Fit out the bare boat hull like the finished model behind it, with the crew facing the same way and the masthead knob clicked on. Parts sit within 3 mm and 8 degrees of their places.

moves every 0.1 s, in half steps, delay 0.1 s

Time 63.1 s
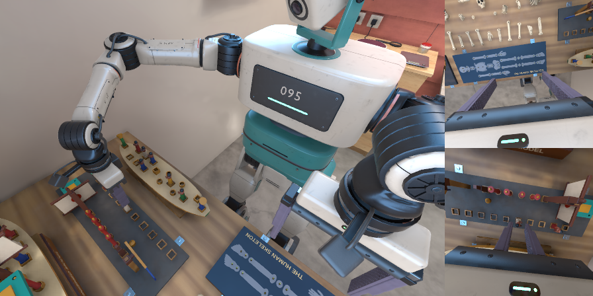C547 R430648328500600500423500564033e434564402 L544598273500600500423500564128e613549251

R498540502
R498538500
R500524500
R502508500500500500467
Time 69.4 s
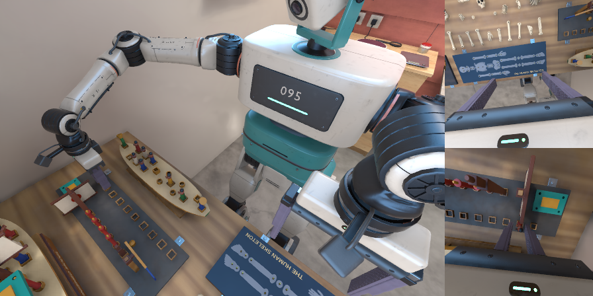C547 R406655348500600500422500563033e435567414 L544598273500600500423500564128e613549251

R500502500
hold
hold
hold
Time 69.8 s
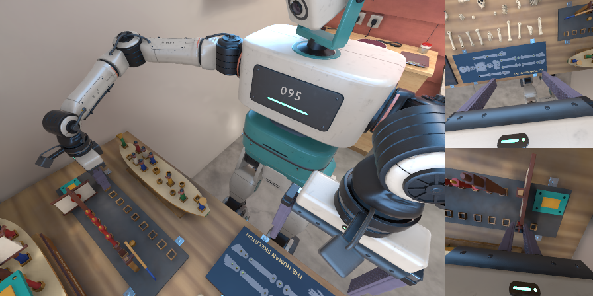C547 R406655348500600500422500563018e435567414 L544598273500600500423500564128e613549251

hold
R498498500
R498488500
R500474500500498500500
R501448504500486500500
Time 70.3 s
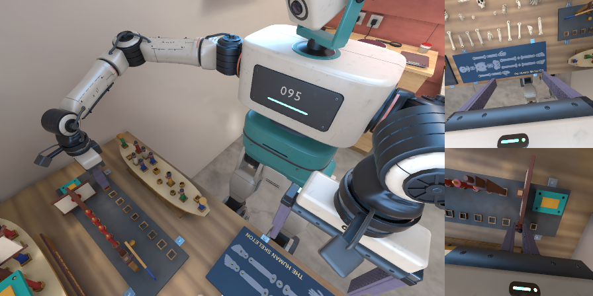C547 R406652348500600500422500563018e435566415 L544598273500600500423500563128e613549251

R503424506500468500500
R505418507500446500500
R508428511500428500500
R511454514502420498500e505484519
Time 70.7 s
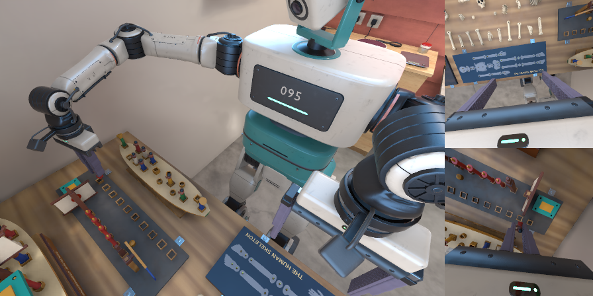C547 R407636350500600499404500529018e436562419 L544598273500600500423500563128e613549251

R514482520502416498500e505488519
R514496524500416498500
R517500528500416498500
R517500532502416500500
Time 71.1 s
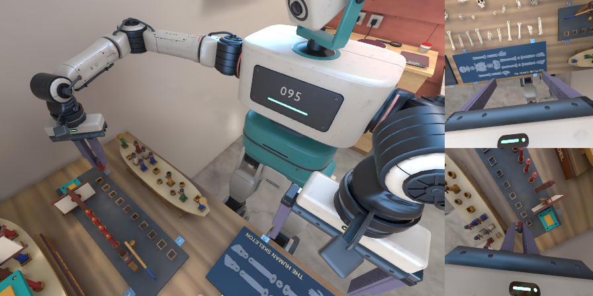C547 R410633355501600500406501466018e437561425 L544598273500600500423500563128e613549251

R520502535502416500500
R522500535502416498500
R522500535502414498500
R520500535502414498500
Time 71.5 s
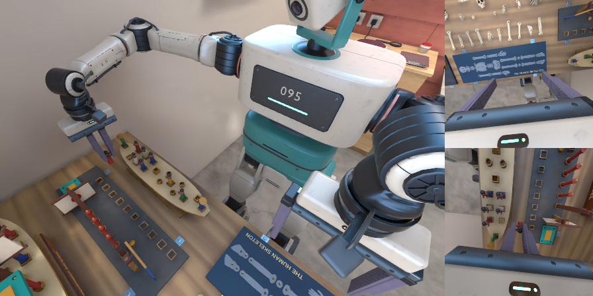C547 R416633364501600502453502412018e440563432 L544598273500600500423500564128e613549251

R520500535500416500500
R519500531500416500500
R517500530502416500500e515498526
R515502526502416500500
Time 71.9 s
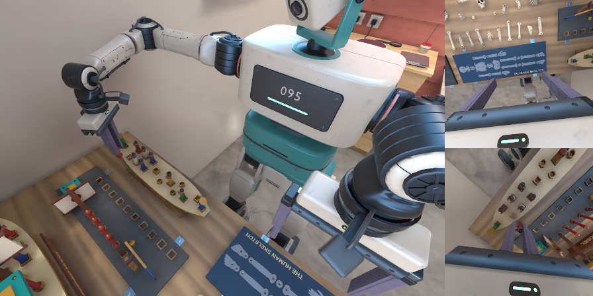C547 R420633370499600502515502401018e443564440 L544598273500600500423500564128e613549251

R512502520502416500500
R509504517502418500500
R506508513502422500500
R505520507500440500500
